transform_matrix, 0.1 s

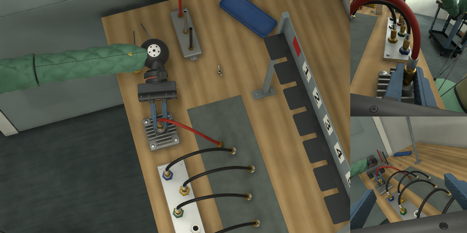R 581 3 1074, 43 87 -22, 89 -45 -3, 110. L 556 426 865, -4 -97 -25, -100 4 0, 17. Camera 580 -157 2430, 1 36 -93, 99 -12 -3
right matrix: 0.131 0.892 0.433 0.581 0.184 -0.451 0.873 0.003 0.974 -0.034 -0.223 1.074; gripper: 0.110
left matrix: -0.011 -0.999 -0.041 0.556 -0.253 0.043 -0.966 0.426 0.967 0.000 -0.254 0.865; gripper: 0.017

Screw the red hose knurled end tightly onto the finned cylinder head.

right matrix: 0.130 0.892 0.434 0.580 0.183 -0.451 0.873 0.003 0.975 -0.034 -0.222 1.074
left matrix: -0.012 -0.999 -0.043 0.555 -0.258 0.044 -0.965 0.426 0.966 0.000 -0.258 0.864; gripper: 0.000
